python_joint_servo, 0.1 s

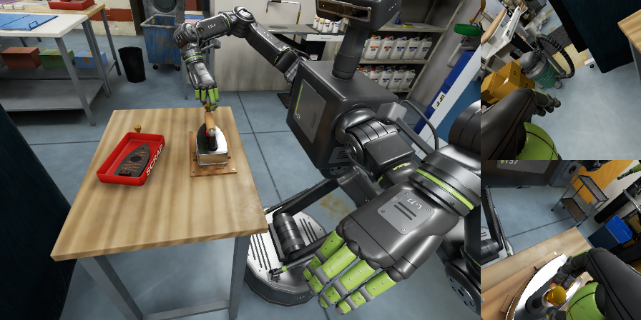R joints 125 47 -117 99 -32 74 106, 396 -154 1013, 0 0 -100, -39 92 0, 33, tips 14 23 124, 24 71 126, 6 71 125, -10 41 60, -22 41 54. L joints -25 77 85 120 87 -115 27, 270 479 1099, 1 0 -100, -97 -26 -1, 96, tips 15 12 123, 21 -106 124, 4 -106 125, -13 -107 122, -28 -104 102. Torso joints 336. Base. Camera 462 596 1406, -20 -73 -65, -98 20 6
right.servo_j([2.179, 0.826, -2.038, 1.727, -0.559, 1.296, 1.854])
right.gripper.move(0.033)
right.move_thumb(0.014, 0.023, 0.124)
right.move_index(0.024, 0.071, 0.126)
right.move_middle(0.006, 0.071, 0.125)
right.move_ring(-0.010, 0.041, 0.060)
right.move_little(-0.022, 0.041, 0.054)
left.servo_j([-0.436, 1.346, 1.477, 2.093, 1.512, -2.007, 0.467])
left.gripper.move(0.096)
left.move_thumb(0.015, 0.012, 0.123)
left.move_index(0.021, -0.106, 0.124)
left.move_middle(0.004, -0.106, 0.125)
left.move_ring(-0.013, -0.107, 0.122)
left.move_little(-0.028, -0.104, 0.102)
torso.move(0.336)
base.move(0.000, 0.000, 0.000)

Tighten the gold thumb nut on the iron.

right.servo_j([2.072, 0.688, -1.944, 1.570, -0.547, 1.588, 1.490])
right.move_thumb(0.015, 0.023, 0.124)
right.move_index(0.024, 0.072, 0.126)
right.move_middle(0.006, 0.072, 0.125)
right.move_ring(-0.010, 0.041, 0.064)
right.move_little(-0.021, 0.039, 0.057)
